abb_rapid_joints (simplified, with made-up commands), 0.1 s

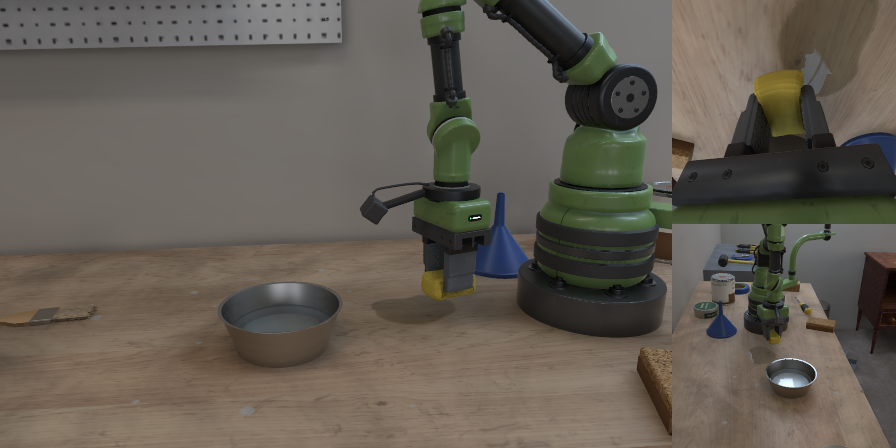R joints 41 45 143 0 -9 -11, 148 -127 61, 0 0 -100, -43 -90 -1, 32. Camera 701 177 300, -72 -64 -26, -66 75 -2
MoveAbsJ [41.0,44.7,143.0,-0.2,-9.0,-10.7], v10, fine, tool0;
g_MoveTo 31.6;

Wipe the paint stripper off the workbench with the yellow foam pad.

MoveAbsJ [43.0,44.7,143.4,2.8,-9.6,-15.7], v150, fine, tool0;
g_MoveTo 30.2;
